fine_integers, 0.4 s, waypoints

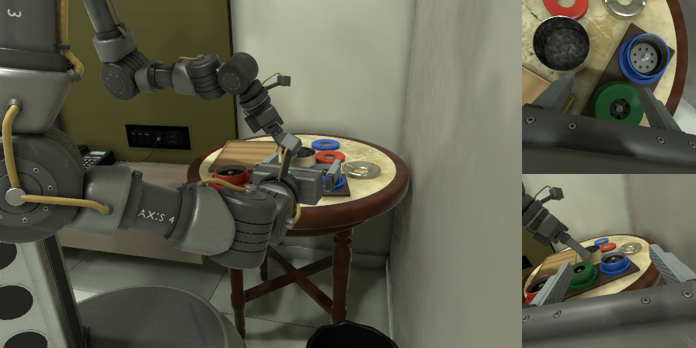R 395 -105 270, 72 69 0, 69 -72 0, 110. L 458 100 231, 49 -10 -87, -20 -98 0, 94. Base. Camera 56 -697 532, 36 85 -38, 91 -40 -4
39483,-10478,26973,-17728,-7101,-17775,11000,45811,9996,23067,29713,-2976,7907,9443,0,0,0

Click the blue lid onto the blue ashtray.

39498,-10503,26952,-17730,-7099,-17773,11000,58886,20078,23083,30435,496,8067,9992,13,0,-6
